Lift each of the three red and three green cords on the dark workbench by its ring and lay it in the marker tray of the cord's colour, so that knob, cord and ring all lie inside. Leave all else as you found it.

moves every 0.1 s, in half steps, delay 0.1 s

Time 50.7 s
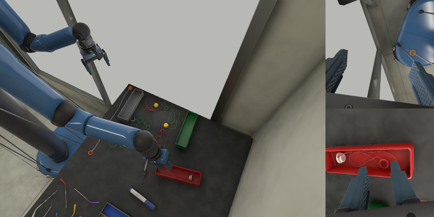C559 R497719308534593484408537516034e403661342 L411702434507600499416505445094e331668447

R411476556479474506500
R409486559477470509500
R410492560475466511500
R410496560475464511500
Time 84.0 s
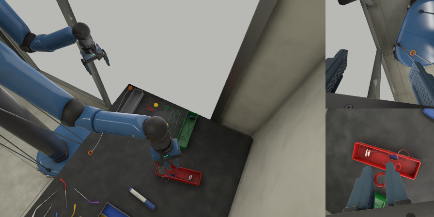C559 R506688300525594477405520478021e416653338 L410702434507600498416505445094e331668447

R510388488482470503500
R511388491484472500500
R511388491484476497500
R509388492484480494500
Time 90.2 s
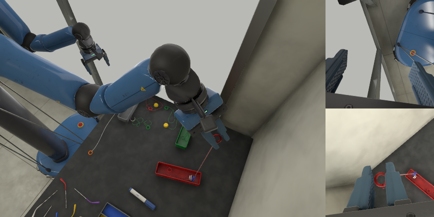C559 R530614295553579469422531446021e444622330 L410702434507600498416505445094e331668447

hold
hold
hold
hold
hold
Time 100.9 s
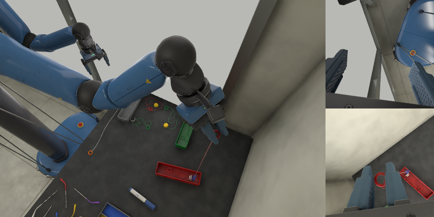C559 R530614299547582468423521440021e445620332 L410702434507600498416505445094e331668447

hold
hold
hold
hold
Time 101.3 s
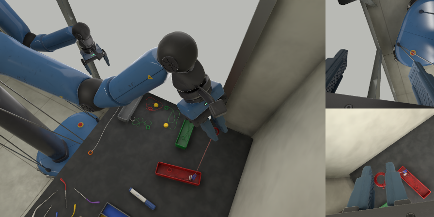C559 R530614300546582467423519438021e446620334 L410702434507600498416505445094e331668447

R500498500
hold
hold
hold
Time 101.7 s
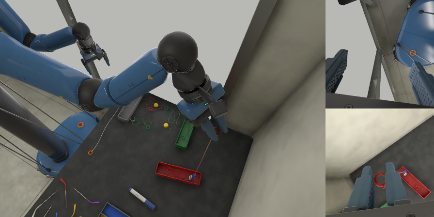C559 R530614300546582467423519438021e446619334 L410702434507600498416505445094e331668447

hold
hold
hold
hold
hold
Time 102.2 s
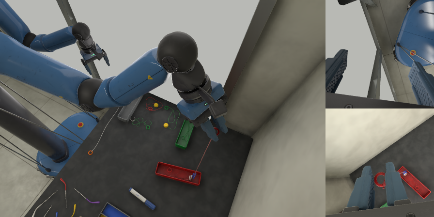C559 R530614300546582467423519439021e446619334 L410702434507600498416505445094e331668447

hold
hold
hold
hold
hold
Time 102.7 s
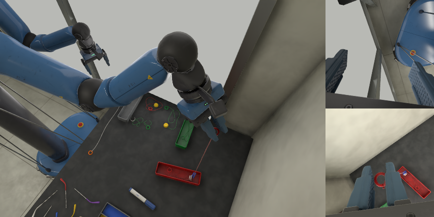C559 R530614300546582467423519439021e446619334 L410702434507600498416505445094e331668447

R487532503
R474566507503500500500
R454576511506504500500
R433570514507506498500
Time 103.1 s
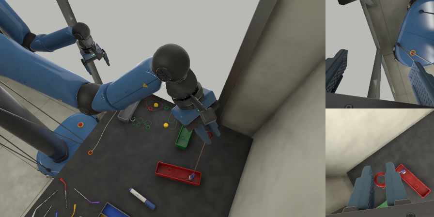C559 R526623301546583468423520439021e442626334 L410702434507600498416505445094e331668447

R419556513505510497500
R413544510504512495500
R418546507505514497500
R431558505507514498500
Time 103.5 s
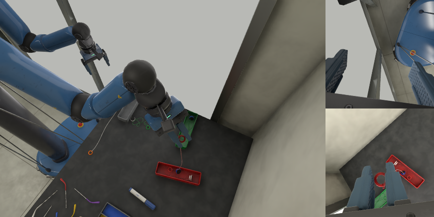C559 R509635303547582468420525446021e429643337 L410702434507600498416505445094e331668447

R455574504509512502500
R481584505510510506500
R509592511512508505500
R535598514512506502500
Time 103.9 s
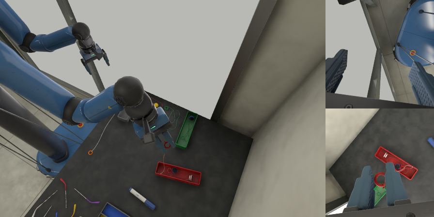C559 R501652304543585470415527455021e417653339 L410702434507600498416505445094e331668447

R553600505511508499500
R562600492511510493500
R561598471510514488500
R560594454510520485500
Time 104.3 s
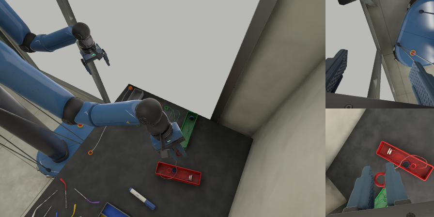C559 R512675304542587474412532464021e416654340 L410702434507600498416505445094e331668447

R560588456511520481500
R560582469512520479500
R543578489515520482500
R518574507517520486500
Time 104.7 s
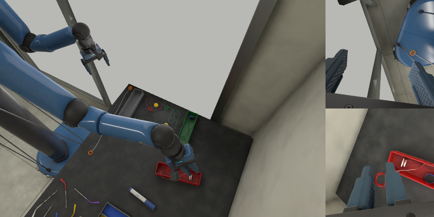C559 R525695296549584475413546482021e420650336 L410702434507600499416505445094e331668447

R485572521519520495500
R457570532523520504500
R432564531524522509500
R413562526523524516500
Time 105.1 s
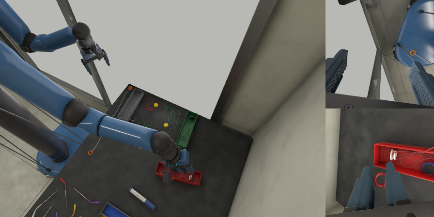C559 R520711301547586481412548504021e418652337 L410702434507600498416505445094e331668447

R411562519519522518500
R420562514516518516500
R451560509509510511500
R485552503
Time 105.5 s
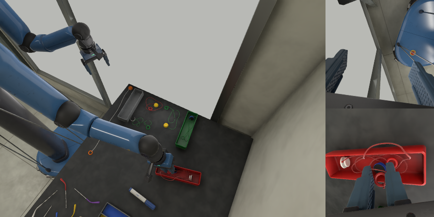C559 R502725305534593487410536523021e408658339 L410702434507600498416505445094e331668447

R500530500
hold
hold
hold
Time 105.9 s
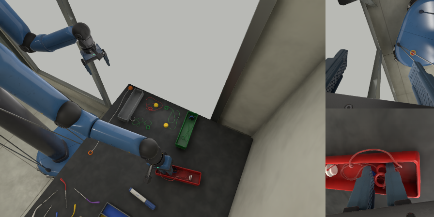C559 R501731305533594487409535523021e409658339 L411702434507600498416505445094e331668447

hold
hold
hold
hold
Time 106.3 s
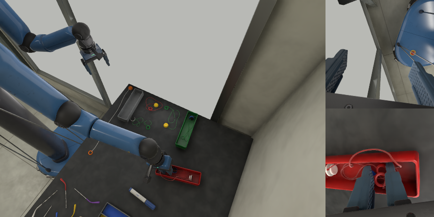C559 R501731305533594487409535523021e409658339 L410702434507600498416505445094e331668447

hold
hold
hold
hold
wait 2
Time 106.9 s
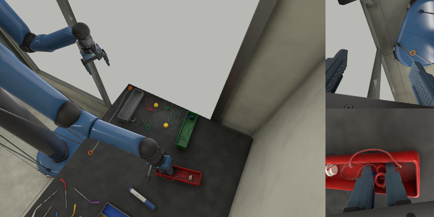C559 R501731305533594487409535523021e409658339 L410702434507600498416505445094e331668447

hold
hold
hold
hold
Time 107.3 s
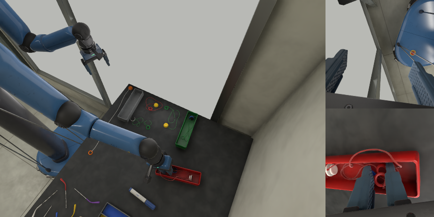C559 R501731305533594487409535523021e409658339 L410702434507600498416505445094e331668447

hold
hold
hold
hold
hold
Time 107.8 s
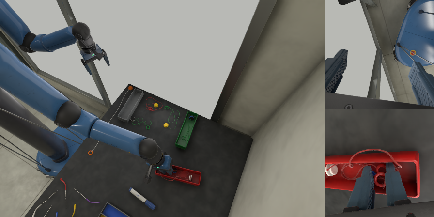C559 R501731305533594487409535523021e409658339 L410702434507600498416505445094e331668447

hold
hold
hold
hold
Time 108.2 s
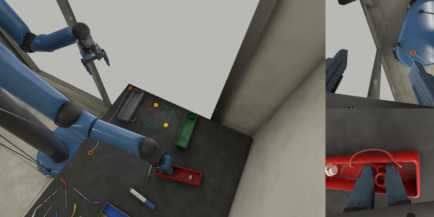C559 R501731305533594487409535523021e409658339 L410702434507600498416505445094e331668447

hold
hold
hold
hold
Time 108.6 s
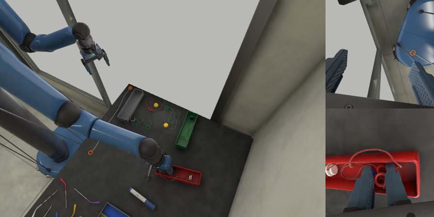C559 R501731305533594487409535523021e409658339 L410702434507600498416505445094e331668447

hold
hold
hold
hold
hold
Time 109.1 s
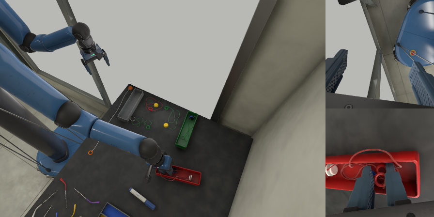C559 R501731305533594487409535523021e409658339 L410702434507600498416505445094e331668447

hold
hold
hold
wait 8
R500496500
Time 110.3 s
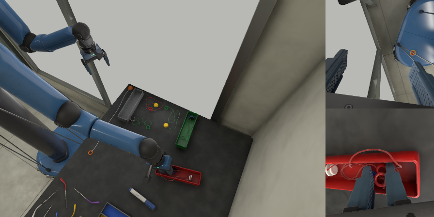C559 R501731305533594487409535523021e409658339 L410702434507600498416505445094e331668447

R500474500
R500446500
R507422498500500497500
R517406499498500493500
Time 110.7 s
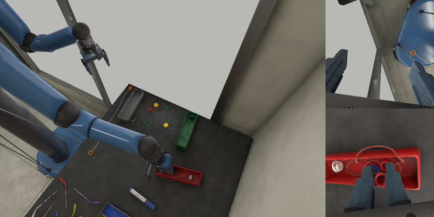C559 R501725305533594487409535523021e407659340 L410702434507600499416505445094e331668447

R529400496496498489500
R538398495496498486500
R542398491496498486500
R540400489496498486500
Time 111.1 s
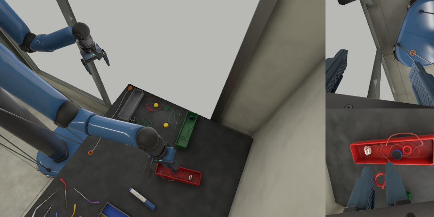C559 R507703305540590485412543522021e408658339 L410702434507600498416505445094e331668447

R530406489496500486500
R519412490496500486500
R506430492498500490500
R501450493497502495500
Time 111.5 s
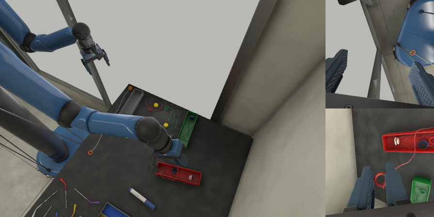C559 R514682302550585483417552520021e413655338 L410702434507600498416505445094e331668447

R500474494
R500492500500500500500
hold
hold
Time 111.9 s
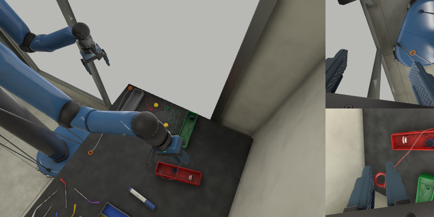C559 R514675301552584481419555520021e413655337 L410702434507600498416505445094e331668447

hold
hold
hold
hold
